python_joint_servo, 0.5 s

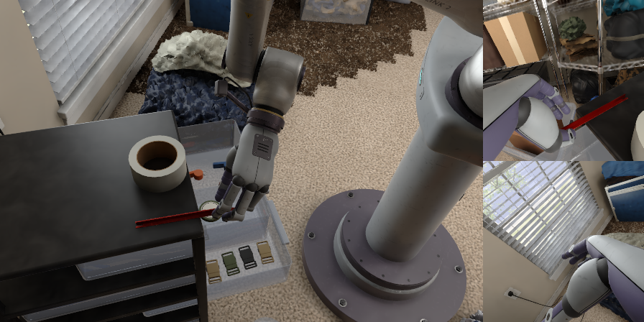R joints -7 55 132 6 -69 63, 563 -117 788, 57 72 -40, 72 -67 -20, 106, tips 16 -12 136, 28 115 137, 5 116 138, -18 116 134. L joints 16 59 111 81 -71 22, 386 457 663, 29 34 -89, 48 -86 -17, 27, tips 17 -30 136, 24 -73 138, 5 -73 138, -11 -30 87. Camera 206 824 1244, 25 -61 -75, -91 -42 5
right.servo_j([-0.127, 0.955, 2.299, 0.104, -1.196, 1.104])
right.gripper.move(0.106)
right.move_thumb(0.016, -0.012, 0.136)
right.move_index(0.028, 0.115, 0.137)
right.move_middle(0.005, 0.116, 0.138)
right.move_ring(-0.018, 0.116, 0.134)
left.servo_j([0.280, 1.028, 1.931, 1.413, -1.232, 0.389])
left.gripper.move(0.027)
left.move_thumb(0.017, -0.030, 0.136)
left.move_index(0.024, -0.073, 0.138)
left.move_middle(0.005, -0.073, 0.138)
left.move_ring(-0.011, -0.030, 0.087)

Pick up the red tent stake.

left.servo_j([0.331, 0.986, 1.873, 1.484, -1.083, 0.313])
left.gripper.move(0.018)
left.move_thumb(0.017, -0.034, 0.137)
left.move_index(0.024, -0.069, 0.138)
left.move_middle(0.005, -0.068, 0.138)
left.move_ring(-0.011, -0.031, 0.088)
